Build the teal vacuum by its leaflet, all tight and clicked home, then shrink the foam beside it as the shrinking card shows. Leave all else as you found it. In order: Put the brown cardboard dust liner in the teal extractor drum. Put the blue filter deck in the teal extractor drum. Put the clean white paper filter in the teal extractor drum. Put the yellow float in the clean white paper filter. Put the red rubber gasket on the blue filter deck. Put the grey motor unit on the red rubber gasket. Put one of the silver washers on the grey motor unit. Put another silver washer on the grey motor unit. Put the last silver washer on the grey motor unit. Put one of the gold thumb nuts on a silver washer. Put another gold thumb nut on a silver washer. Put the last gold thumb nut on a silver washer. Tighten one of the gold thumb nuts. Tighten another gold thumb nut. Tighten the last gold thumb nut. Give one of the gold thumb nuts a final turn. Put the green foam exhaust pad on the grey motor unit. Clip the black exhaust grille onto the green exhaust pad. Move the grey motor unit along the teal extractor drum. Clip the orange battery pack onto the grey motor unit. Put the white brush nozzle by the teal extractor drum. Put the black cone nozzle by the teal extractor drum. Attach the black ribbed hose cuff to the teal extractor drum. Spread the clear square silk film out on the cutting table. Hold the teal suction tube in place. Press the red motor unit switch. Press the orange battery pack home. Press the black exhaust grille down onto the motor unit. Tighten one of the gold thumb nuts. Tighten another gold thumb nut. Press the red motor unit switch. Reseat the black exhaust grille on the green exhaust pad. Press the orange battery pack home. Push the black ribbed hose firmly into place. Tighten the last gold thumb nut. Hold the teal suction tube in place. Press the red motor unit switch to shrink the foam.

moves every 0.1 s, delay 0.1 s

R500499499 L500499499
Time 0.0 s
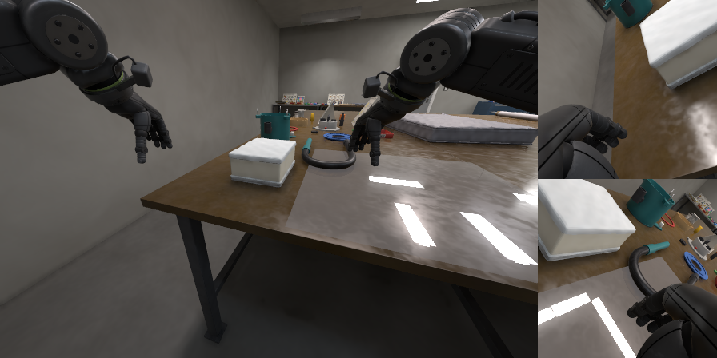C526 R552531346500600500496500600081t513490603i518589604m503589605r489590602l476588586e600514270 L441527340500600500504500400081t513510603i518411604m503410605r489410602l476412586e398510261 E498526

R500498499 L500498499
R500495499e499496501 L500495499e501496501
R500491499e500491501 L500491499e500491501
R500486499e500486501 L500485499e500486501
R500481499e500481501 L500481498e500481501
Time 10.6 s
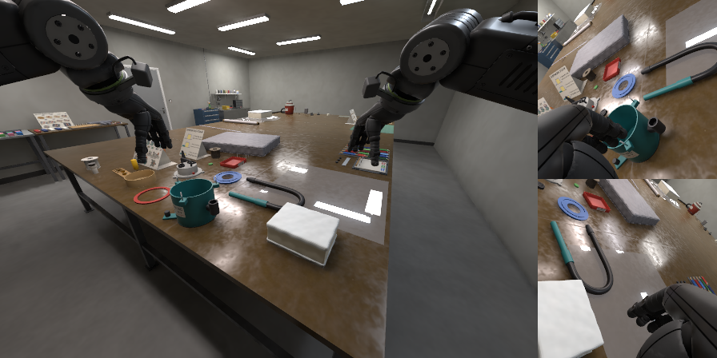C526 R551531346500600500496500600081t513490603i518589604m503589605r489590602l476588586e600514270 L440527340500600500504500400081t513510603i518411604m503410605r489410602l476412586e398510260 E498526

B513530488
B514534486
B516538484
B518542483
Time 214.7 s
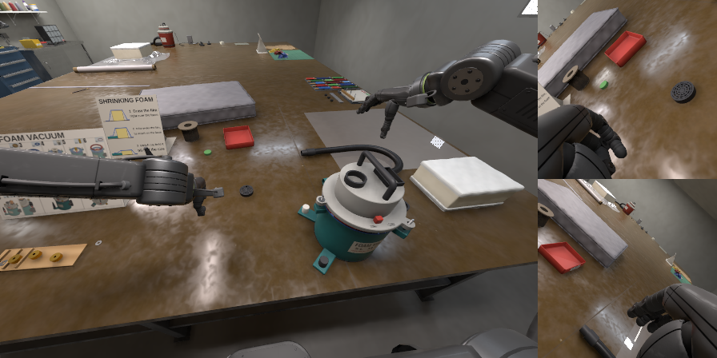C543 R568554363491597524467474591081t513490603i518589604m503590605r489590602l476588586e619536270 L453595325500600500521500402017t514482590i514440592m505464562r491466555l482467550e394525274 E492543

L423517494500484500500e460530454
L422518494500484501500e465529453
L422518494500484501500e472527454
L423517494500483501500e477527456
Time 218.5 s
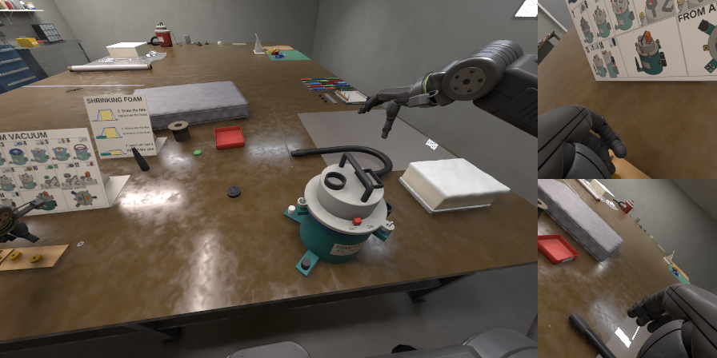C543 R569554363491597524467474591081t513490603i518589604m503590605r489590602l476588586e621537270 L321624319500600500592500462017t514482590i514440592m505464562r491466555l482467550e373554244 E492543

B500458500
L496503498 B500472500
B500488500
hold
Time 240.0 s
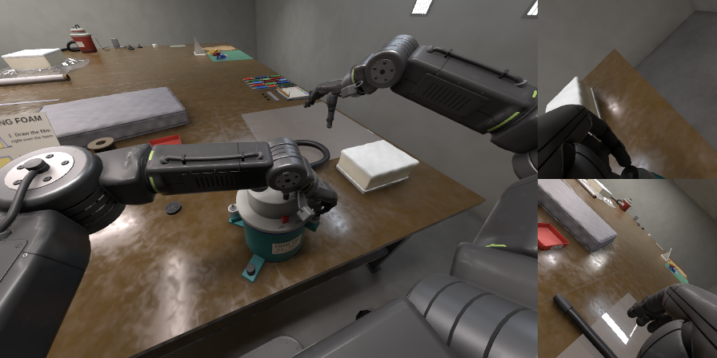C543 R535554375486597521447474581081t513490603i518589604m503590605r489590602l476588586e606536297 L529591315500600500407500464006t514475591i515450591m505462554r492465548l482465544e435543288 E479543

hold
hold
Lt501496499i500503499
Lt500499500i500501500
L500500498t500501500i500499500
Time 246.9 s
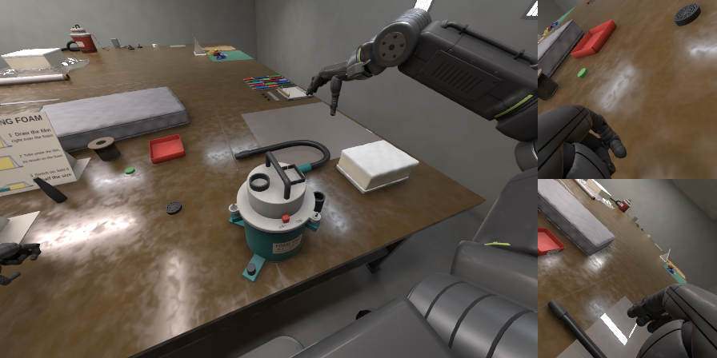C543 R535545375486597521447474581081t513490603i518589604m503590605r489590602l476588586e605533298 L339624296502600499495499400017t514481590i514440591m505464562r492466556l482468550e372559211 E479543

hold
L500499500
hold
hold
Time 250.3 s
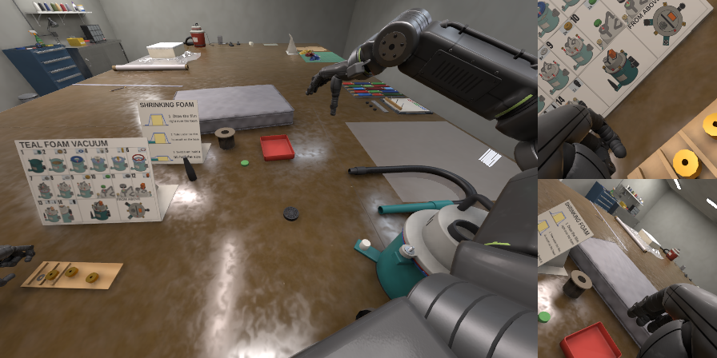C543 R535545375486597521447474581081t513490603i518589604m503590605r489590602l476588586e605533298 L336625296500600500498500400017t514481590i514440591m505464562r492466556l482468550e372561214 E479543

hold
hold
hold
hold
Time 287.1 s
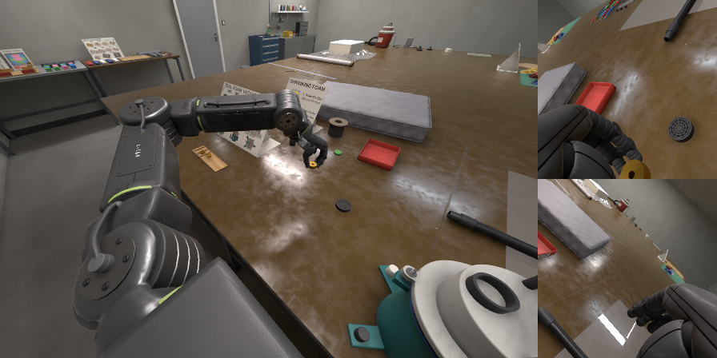C543 R647536256514597522552474581081t513490603i518589604m503590605r489590602l476588586e605529163 L535584355500600500407500464017t510476604i520447605m504447605r492465547l482465543e437545340 E545543

L537477435499523500500
L537477435500523500500
L537477434500523500500e546479504
L537477434499523500500
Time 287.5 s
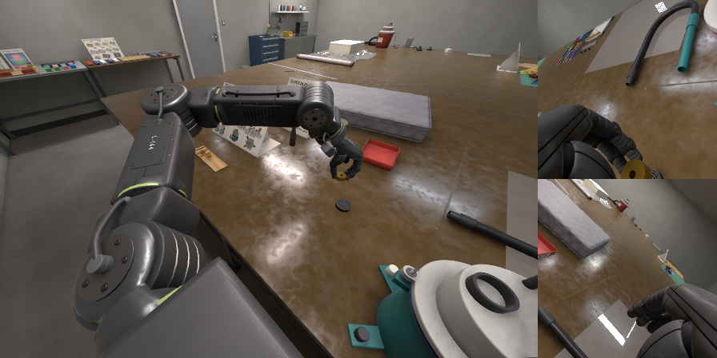C543 R647536256514597522552474581081t513490603i518589604m503590605r489590602l476588586e605529163 L548576333500600501401500490017t511476604i520447605m505447605r491464547l482465543e449539343 E545543

L536476434499523499500
L535477434499523499500
L533477433499523499500e554481492
L530478431499522500500
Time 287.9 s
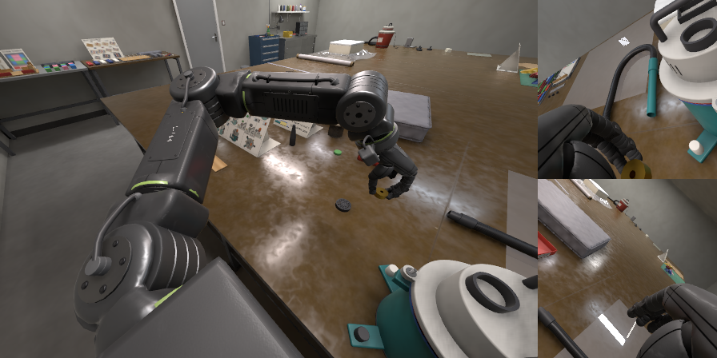C543 R647536256514597522552474581081t513490603i518589604m503590605r489590602l476588586e605529163 L560568311500600501401500517017t512476604i520447605m505447605r491464547l482465543e465532343 E545543

L527478429499522500500t505475490i497514495
L525479428499521500500
L523479428499521499500
L522480428499521499500e554487473
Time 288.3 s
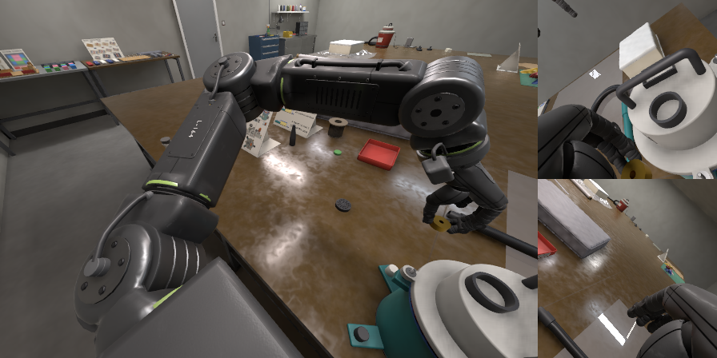C543 R647536256514597522552474581081t513490603i518589604m503590605r489590602l476588586e605529163 L570561288500600500409499541017t513476604i520446605m505447605r491464547l482465543e484526338 E545543

L522481428499521499500e553488469
L521485427499520500500
L519492426500520500500
L517506428500519499500
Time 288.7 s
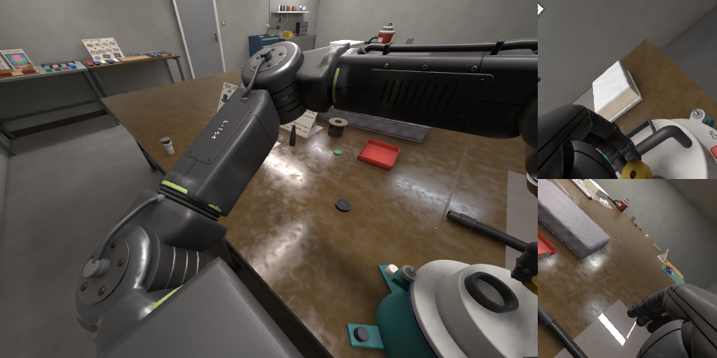C543 R647536256514597522552474581081t513490603i518589604m503590605r489590602l476588586e605529163 L578555263499600500421499562017t514477604i519446605m505447605r491464547l482465543e502522328 E545543

L515522431499518499500t501475490m500512495e546511463
L512538438499516499500e541518467
L510549446499514499500e537524470
L506556461499510499500e528527480
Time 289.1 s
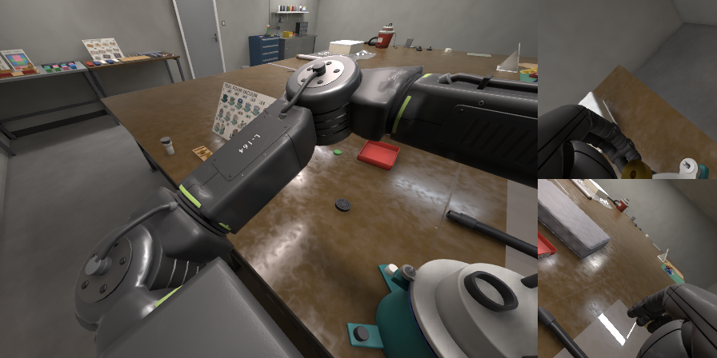C543 R647536256514597522552474581081t513490603i518589604m503590605r489590602l476588586e605529163 L583563241500600501436499577018t514477604i519446605m506447605r491464547l482465543e518524316 E545543

L503557477
L500541489
L498522496
hold
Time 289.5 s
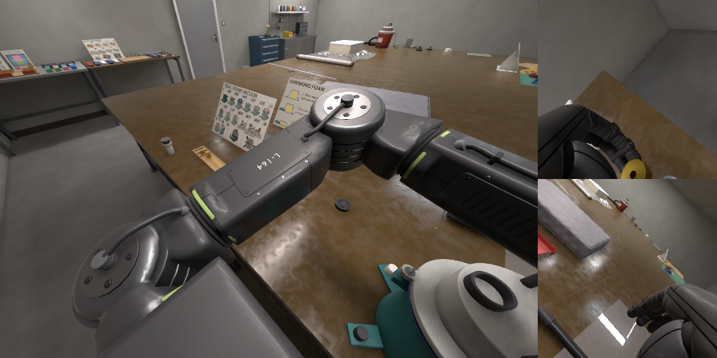C543 R647536256514597522552474581081t513490603i518589604m503590605r489590602l476588586e604529163 L585580233500600500441500581018t514477604i519446605m506447605r491464547l482465543e525532311 E545543

hold
hold
hold
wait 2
L497499501
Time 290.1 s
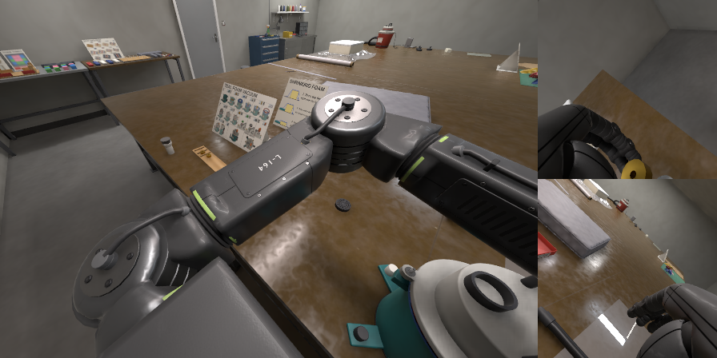C543 R647536256514597522552474581081t513490603i518589604m503590605r489590602l476588586e605529163 L585581233500600500441500581018t514477604i519446605m506447605r491464547l482465543e526533311 E545543

Lt500475490
L497499501
hold
hold
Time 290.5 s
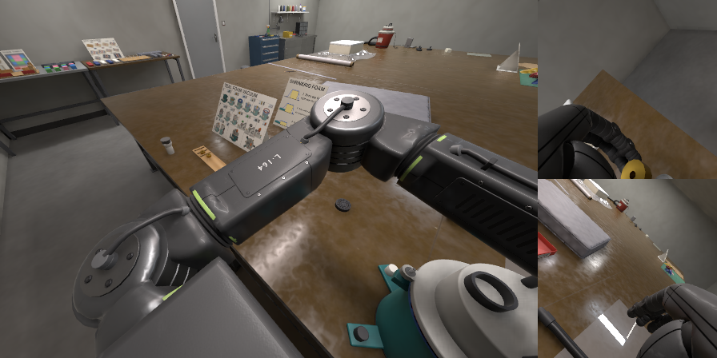C543 R647536256514597522552474581081t513490603i518589604m503590605r489590602l476588586e605529163 L585581233500600500441500581018t512477604i519446605m506447605r491464547l482465543e526533311 E545543

hold
E494500
E475500
E445500
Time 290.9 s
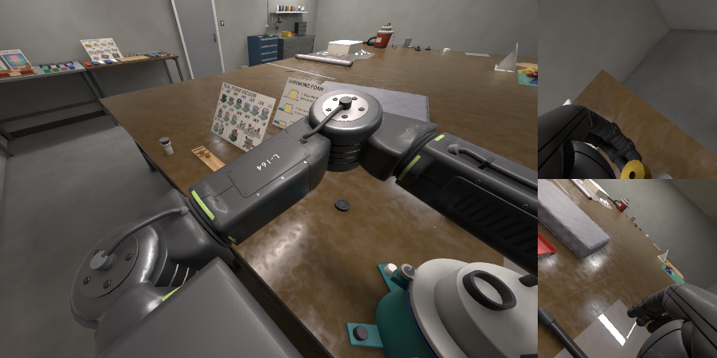C543 R647536258513597522551474582081t513490603i518589604m503590605r489590602l476588586e605529165 L584581234500600500440500580018t512477604i519447605m506446605r491464547l482465543e524533311 E544543

Lt503475491i499513496m498513494 E412500
E383500
E363500
E354500
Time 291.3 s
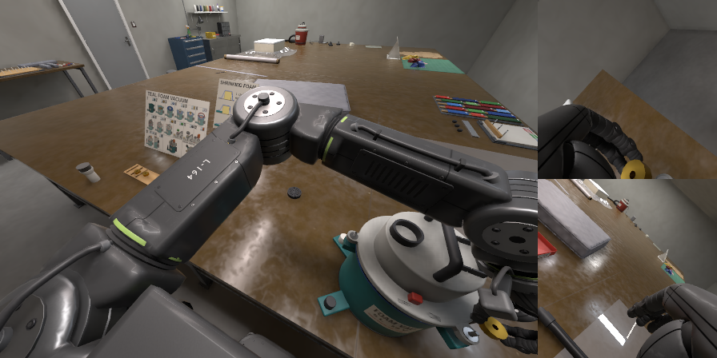C543 R625536312504597525516474595081t513490603i518589604m503590605r489590602l476588586e622529210 L576581266500600500414500551017t512476604i521447605m504447605r491464547l482465543e491533315 E522543

E356500
Lt505476491i497514495 E370500
E394500
E427500
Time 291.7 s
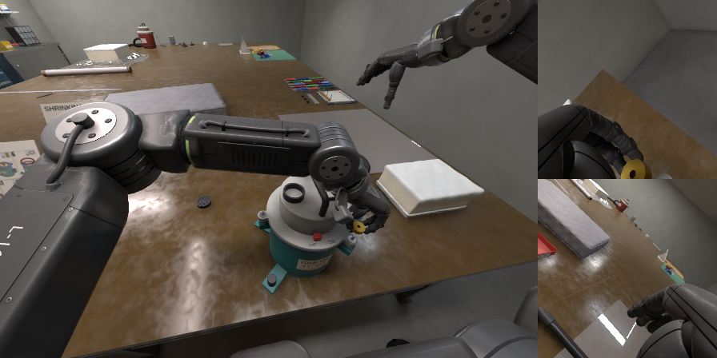C543 R555536369489597523459474587081t513490603i518589604m503590605r489590602l476588586e611529283 L541581303500600500400500493017t512476604i521447605m504447605r491464547l482465543e444533295 E487543

hold
hold
hold
hold
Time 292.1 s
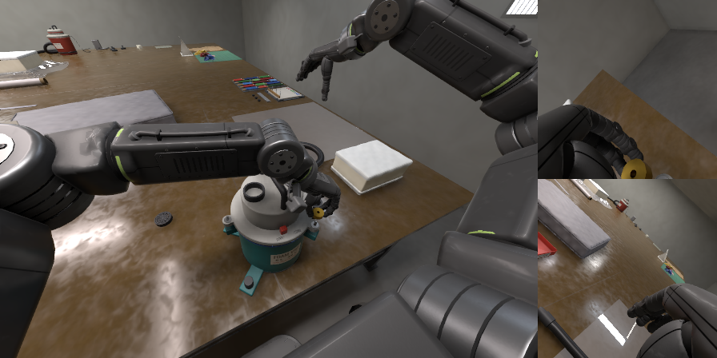C543 R527536377485597521443474578081t513490603i518589604m503590605r489590602l476588586e599529303 L526581310500600500403500474016t513476604i521447605m504448605r491464547l482465543e432533283 E476543

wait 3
L500503497
L500507496t503478492i496513495m501510495
L499509495t503483494i496511496m501508496
L499509496i497511496
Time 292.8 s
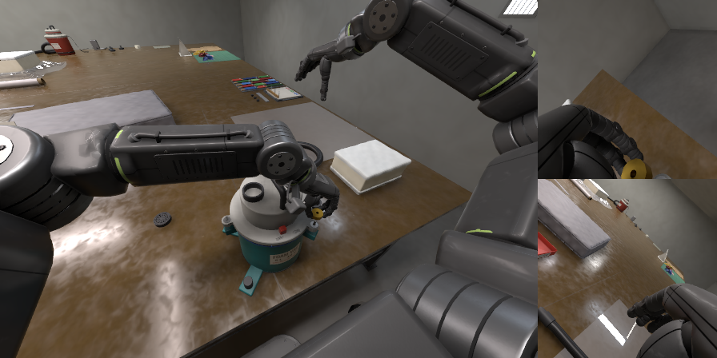C543 R527536377485597521443474578081t513490603i518589604m503590605r489590602l476588586e598529304 L526582310500600500403500474017t513476604i521447605m504448605r491464547l482465543e432533283 E476543

L499508497
L500506498i498510496m500508497
L500505498
L500505498
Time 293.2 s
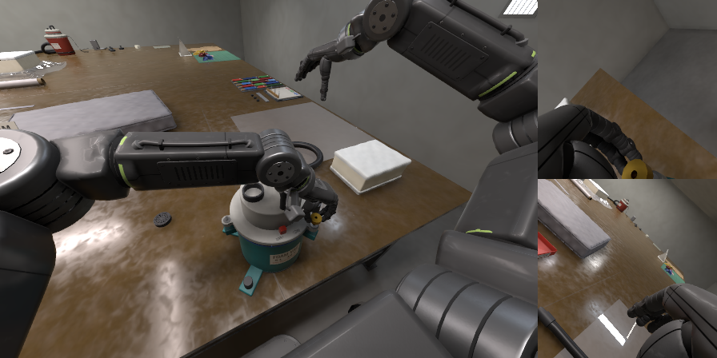C543 R527536377485597521443474578081t513490603i518589604m503590605r489590602l476588586e598529304 L526585309500600500403500474018t514477604i520446605m505447604r491464547l482465543e432535283 E476543

L499504498t500481495e500508502
hold
Lt500480494i499511497
hold
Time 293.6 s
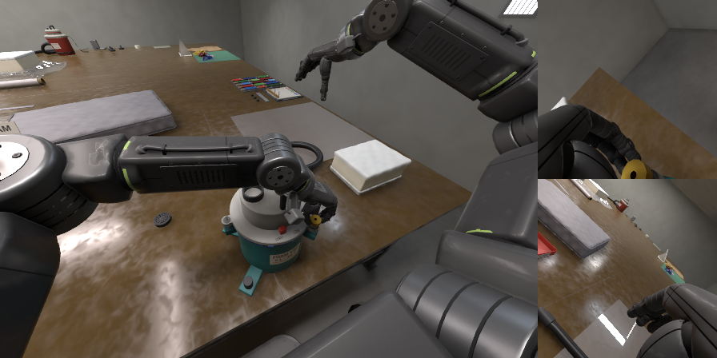C543 R527536377485597521443474578081t513490603i518589604m503590605r489590602l476588586e598529303 L526587309500600500403500474018t514477604i519446605m505447605r491464547l482465543e432536284 E476543

Lt501479493m500509496
Li498512496
L499500498t501489497i499506498m500505498
L499502498t501500500i499500500m499500500
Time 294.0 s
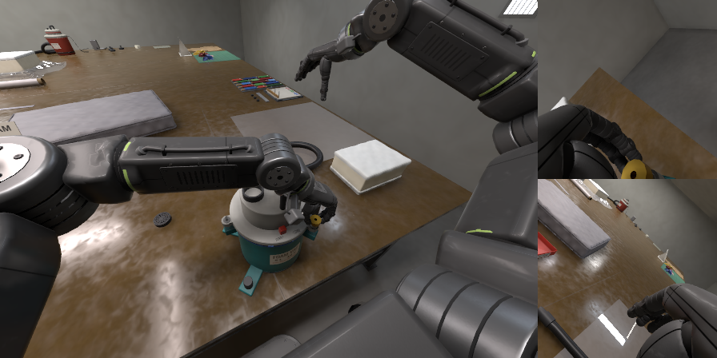C543 R527536377485597521443474578081t513490603i518589604m503590605r489590602l476588586e598529303 L526587309500600500403500474018t513477605i520446605m506447605r491464547l482465543e432536284 E476543

Lt500501500i500499500m500499500
L500502498t500502500i500498500m500499500
Lt500502500i500498500m500498500
Lt500503500i500498500m500498500
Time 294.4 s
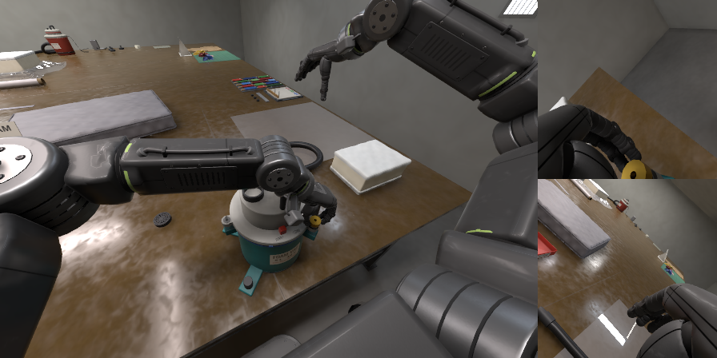C543 R527536377485597521443474578081t513490603i518589604m503590605r489590602l476588586e598529303 L526588309500600500403500474022t514479605i520444606m506444605r491464547l482465543e432537284 E476543

L499497499t500506500i500493500m500492500r500500501l500501503
L499492499t499505500r501503503
L499484499r500502505l501502505
L499475498r500501503l500500503
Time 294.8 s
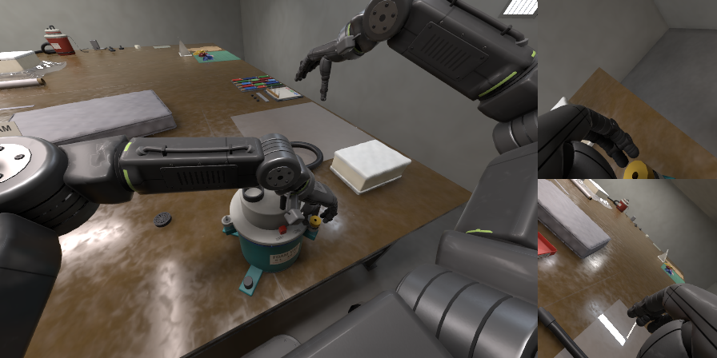C543 R527536377485597521443474578081t513490603i518589604m503590605r489590602l476588586e598529304 L526586309500600500403500474034t513484605i520438606m506437605r492466549l481466545e432537284 E476543

L499475498r500500502l500500503
Lr500500502
L500493498
Lr500500502
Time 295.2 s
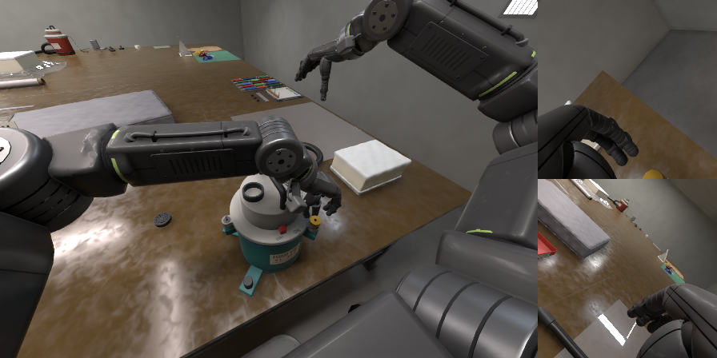C543 R527536377485597521443474578081t513490603i518589604m503590605r489590602l476588586e598529304 L526579309500600500403500474036t513485605i520437606m506436605r492466553l481466549e432534283 E476543

Lr500500502l501500501
hold
L499495498
L495475499l500501501e499487496
L489452499500498500500e495469488
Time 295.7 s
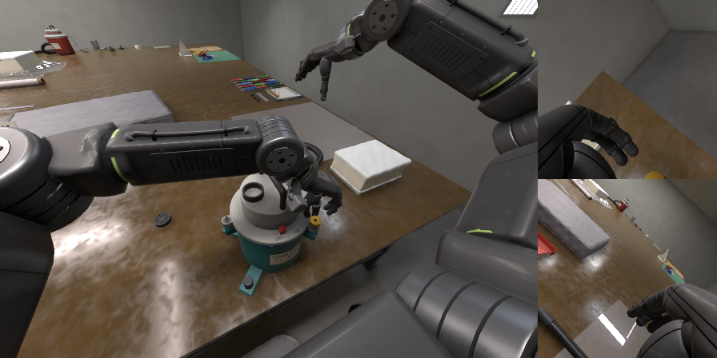C543 R527536377485597521443474578081t513490603i518589604m503590605r489590602l476588586e598529304 L526579309500600500403500474036t513485605i520437606m506436605r492466555l482466550e432534283 E476543

L476440499500495500500e485462482
L462441499500492500500e473466477
L446456499500489500500
L434472499500487500500
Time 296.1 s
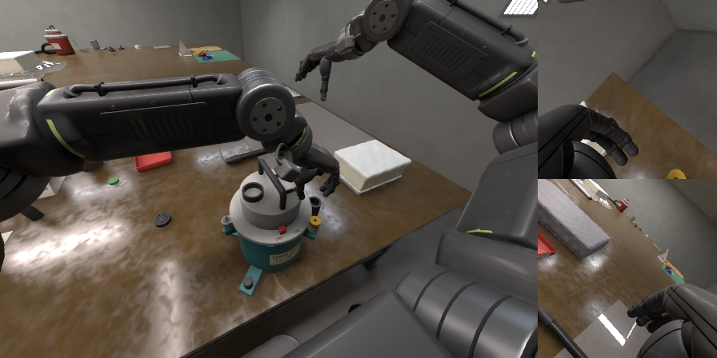C543 R527536377485597521443474578081t513490603i518589604m503590605r489590602l476588586e598529303 L519562309500600500405500469036t513485605i520437606m506436605r492466555l482467550e426523278 E476543

L427489499500485500500
L425501498500484501500
L426512497499484501500
L427519496499484501500
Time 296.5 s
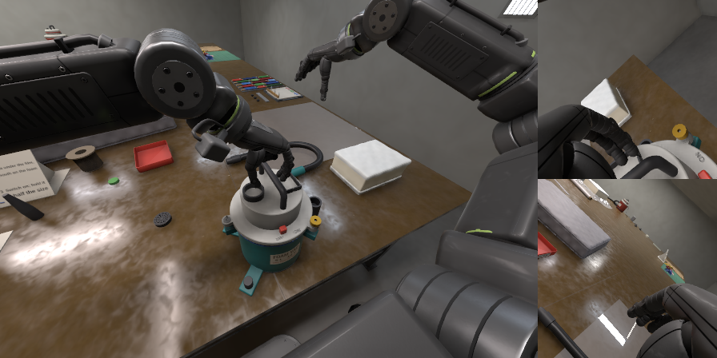C543 R527536377485597521443474578081t513490603i518589604m503590605r489590602l476588586e599529304 L494556309501600501412501452036t513485605i520437606m506436605r492466555l482467550e404522264 E476543

L427524495499485501500
L427526495499485501500
L427526493499485501500e459522454
L428527492500484501500e463522451
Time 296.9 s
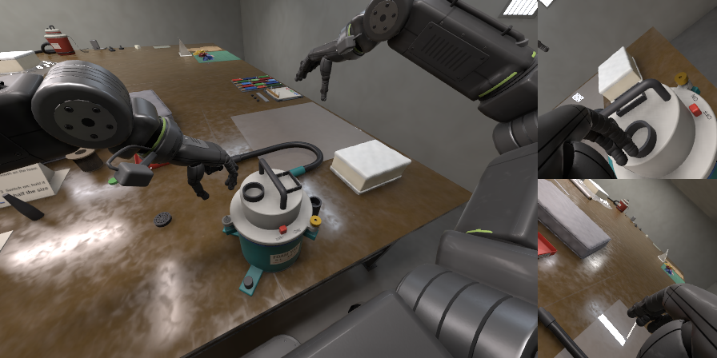C543 R527536377485597521443474578081t513490603i518589604m503590605r489590602l476588586e599529304 L472562309501600501421501439036t513485605i520437606m506436605r492466555l482467550e391528254 E476543

L428526491500484501500e468521449
L429526490500484500500e473523449
L428527490499484500500e477524449
L428527490499484501500e482523451
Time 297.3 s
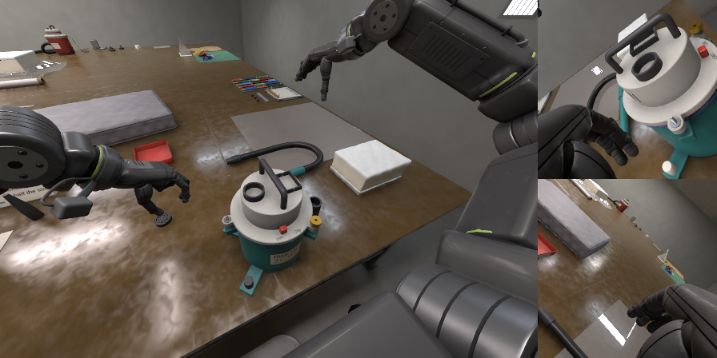C543 R527536377485597521443474578081t513490603i518589604m503590605r489590602l476588586e599529304 L448571307500600501434501425036t513485605i520437606m506436605r492466555l482467550e379535236 E476543

L428527490499485501500e486522452
L429527489500485501500e491519455
L429526488500484501500e494518457
L430526486500484501500
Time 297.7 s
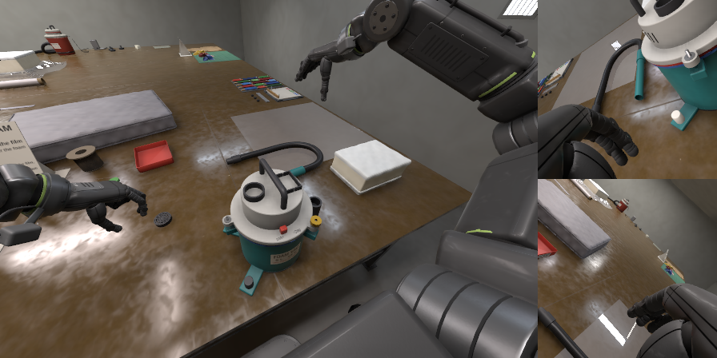C543 R527536377485597521443474578081t513490603i518589604m503590605r489590602l476588586e599529304 L420581303501600501451501413036t513485605i520437606m506436605r492466555l482467550e373544215 E476543

L430526485500484501500
L430527484499484501500
L430527483499484501500
L431527483499484501500
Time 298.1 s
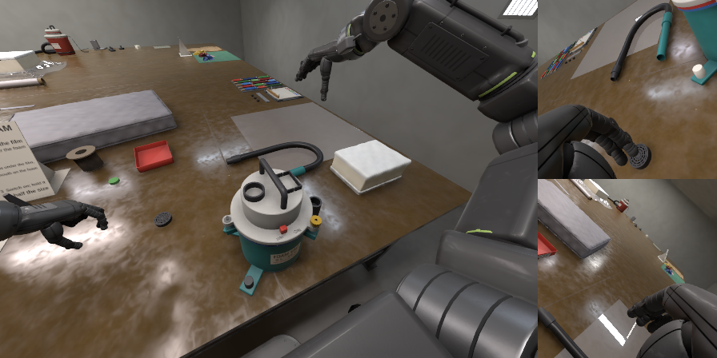C543 R527536377485597521443474578081t513490603i518589604m503590605r489590602l476588586e599529304 L399589300501600501466501406036t513485605i520437606m506436605r492466555l482467550e373549205 E476543

L431526483500484501500
L431526483500484501500
L431526481500483501500
L431526480500483501500
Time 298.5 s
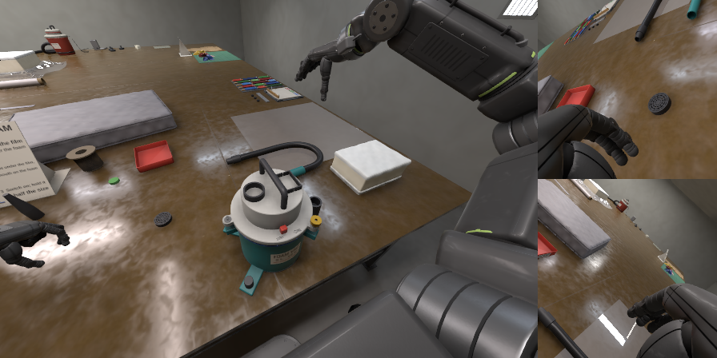C543 R527536377485597521443474578081t513490603i518589604m503590605r489590602l476588586e599529304 L375598294501600500484500401036t513485605i520437606m506436605r492466555l482467550e374552197 E476543

L432526478500484501500
L433526477500484501500
L433526477500484501500
L433526476500483501500
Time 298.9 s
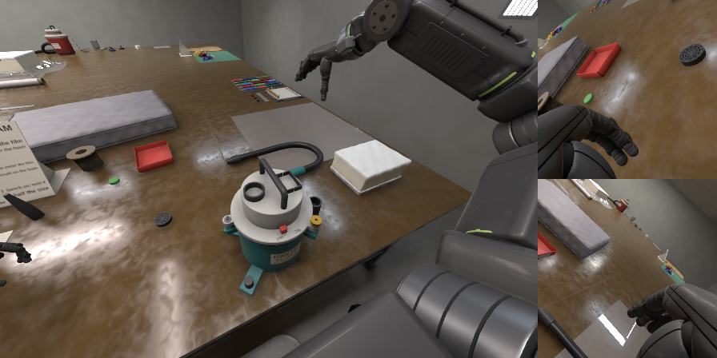C543 R527536377485597521443474578081t513490603i518589604m503590605r489590602l476588586e599529304 L352607287501600500503500400036t513485605i520437606m506436605r492466555l482467550e375554194 E476543

L433526476500483501500e497502512
L433526476500483501500e497503518
L433526476500484502500e497506524
L437524477500485502500e496509531
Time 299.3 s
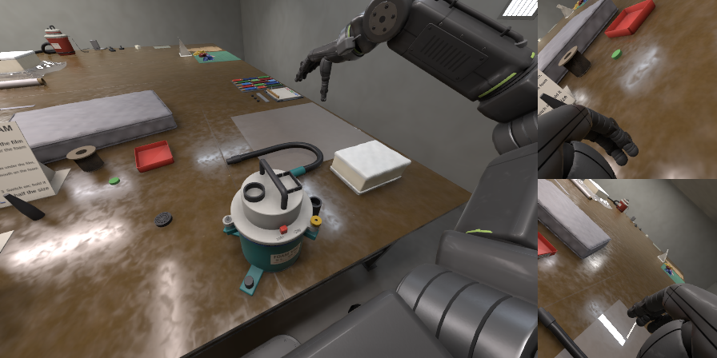C543 R527536377485597521443474578081t513490603i518589604m503590605r489590602l476588586e599529304 L329617279501600500522500403036t513485605i520437606m506436605r492466555l482467550e374556198 E476543

L456517483500489502500e498510523
L477508491e499505514
hold
hold
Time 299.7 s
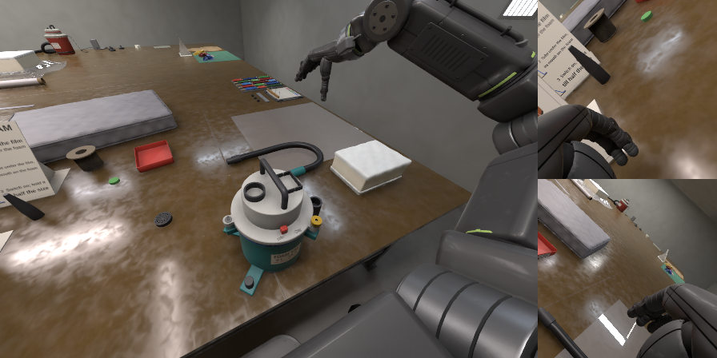C543 R527536377485597521443474578081t513490603i518589604m503590605r489590602l476588586e599529304 L312623273501600501535500407036t513485605i520437606m506436605r492466555l482467550e373558205 E476543

hold
hold
hold
hold
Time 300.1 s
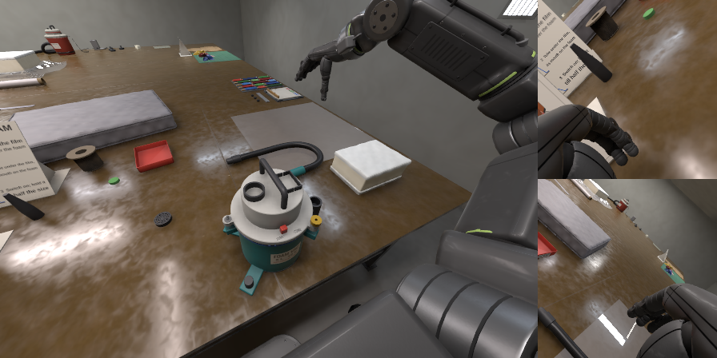C543 R527536377485597521443474578081t513490603i518589604m503590605r489590602l476588586e599529304 L312623273500600500536501407036t513485605i520437606m506436605r492466555l482467550e373558205 E476543

L502499501
hold
hold
hold
hold
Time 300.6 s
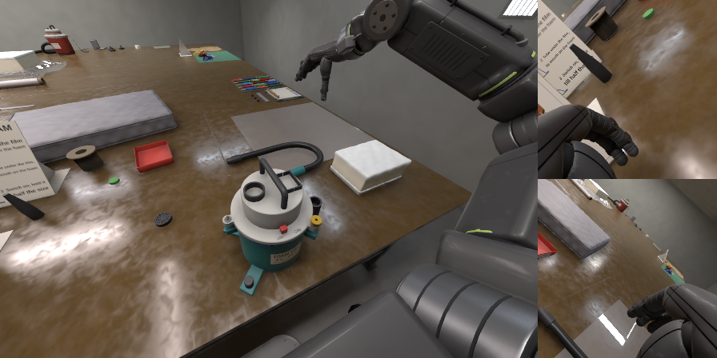C543 R527536377485597521443474578081t513490603i518589604m503590605r489590602l476588586e599529304 L312623274500600500536501407036t513485605i520437606m506436605r492466555l482467550e373558205 E476543

B499503500
B497510500
B494521500
B490533500
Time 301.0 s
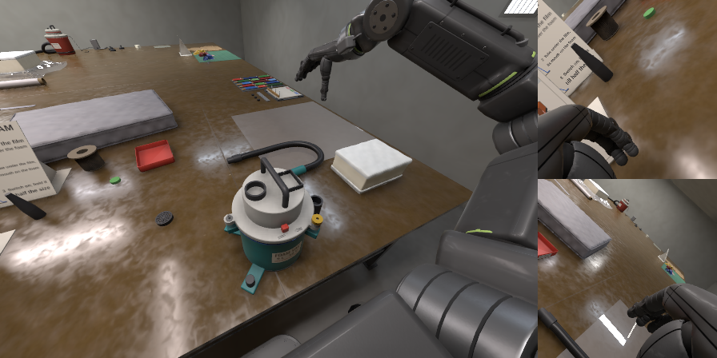C543 R527536377484597520443474578081t513490603i518589604m503590605r489590602l476588586e599529304 L311622273499600500536500407036t513485605i520437606m506436605r492466555l482467550e373558205 E476543

L497502496 B487543501
B485550501
B483555500
B482558500
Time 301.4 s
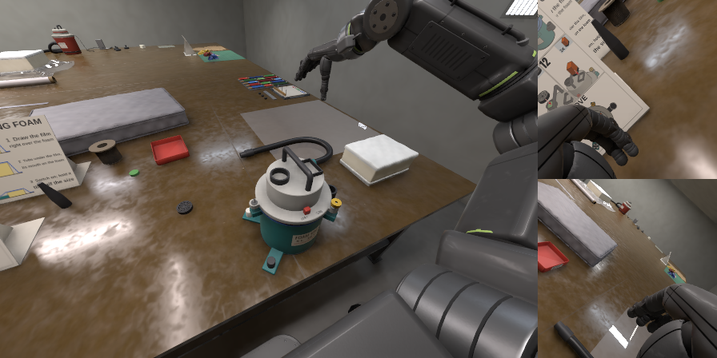C543 R527536377485597521443474578081t513490603i518589604m503590605r489590602l476588586e601529306 L312623273500600500536501407036t513485605i520437606m506436605r492466555l482467550e376558207 E476543

B482560501
B482558501
B483555500
B485549500
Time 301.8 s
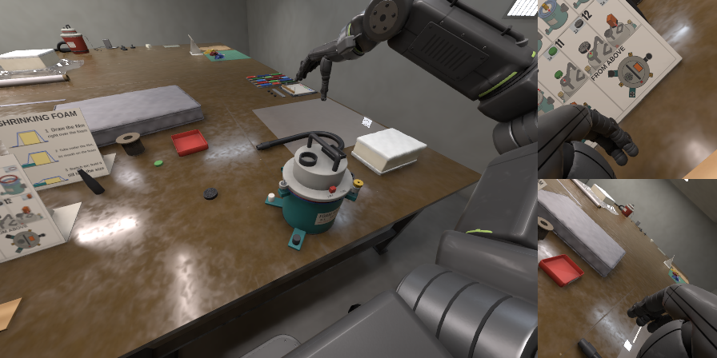C543 R527536377485597521443474578081t513490603i518589604m503590605r489590602l476588586e602529306 L312623274500600501536501407036t513485605i520437606m506436605r492466555l482467550e376558208 E476543

B488541501
B491531501
B494521500
B497510500
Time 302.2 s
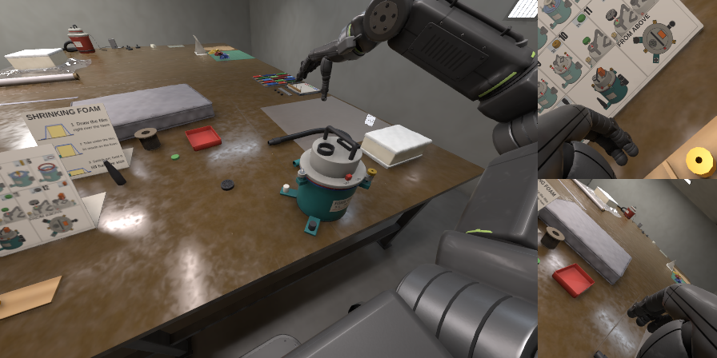C543 R528536378485597521443474578081t513490603i518589604m503590605r489590602l476588586e601529306 L313624274500600501536501407036t513485605i520437606m506436605r492466555l482467550e375558207 E476543

hold
hold
hold
hold
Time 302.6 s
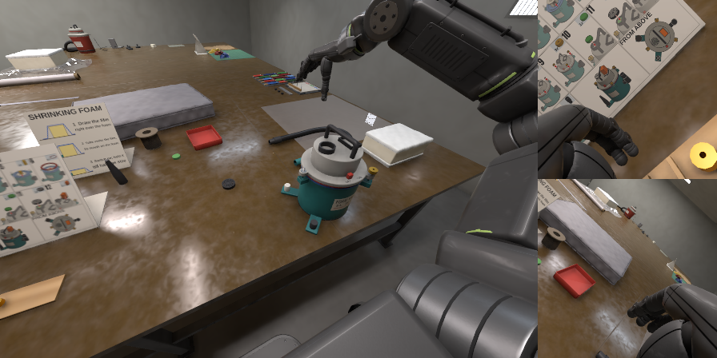C543 R527536377485597520443474578081t513490603i518589604m503590605r489590602l476588586e599529304 L312623274499600500536501407036t513485605i520437606m506436605r492466555l482467550e373558205 E476543

hold
hold
hold
hold
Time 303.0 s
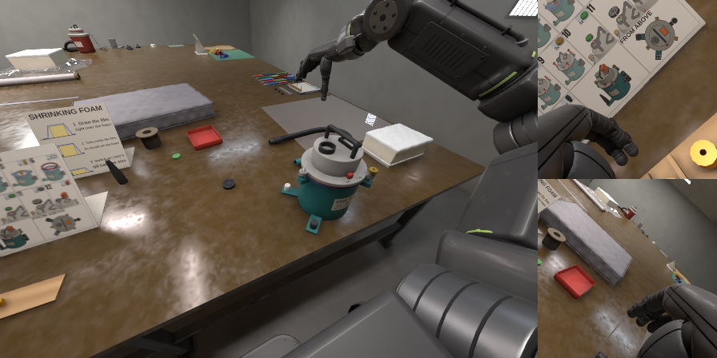C543 R527536377485597521443474578081t513490603i518589604m503590605r489590602l476588586e599529304 L312623274500600501536501407036t513485605i520437606m506436605r492466555l482467550e373558206 E476543

E505500
E524500
E554500
E588500
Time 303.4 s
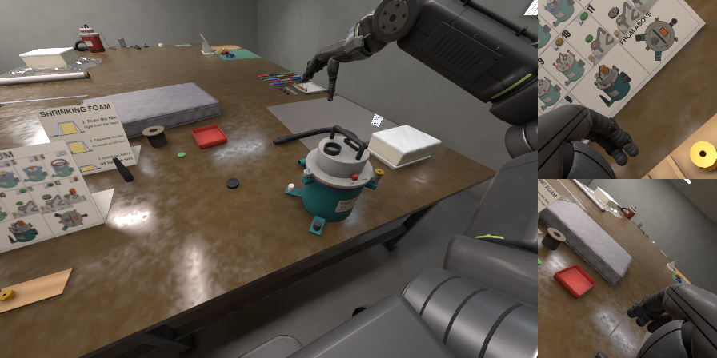C543 R535536375486597521447474581081t513490603i518589604m503590605r489590602l476588586e603529298 L315623284500600500531501405036t513485605i520437606m506436605r492466555l482467550e372558212 E479543

E616500
E633500
E636500
E626500
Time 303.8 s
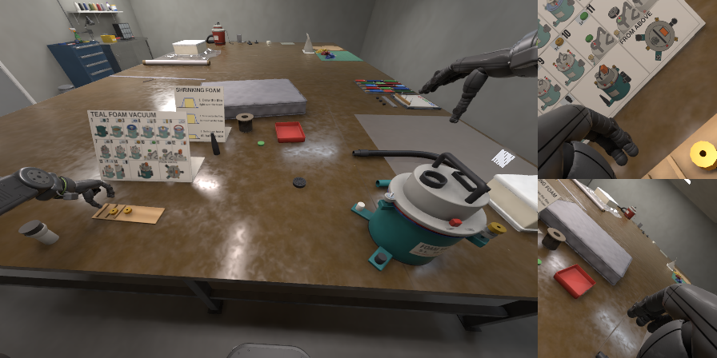C543 R600536341498597526492474596081t513490603i518589604m503590605r489590602l476588586e624529241 L363623365500600501482501402036t513485605i520437606m506436605r492466555l482467550e379558275 E507543

E602500
E568500
hold
hold
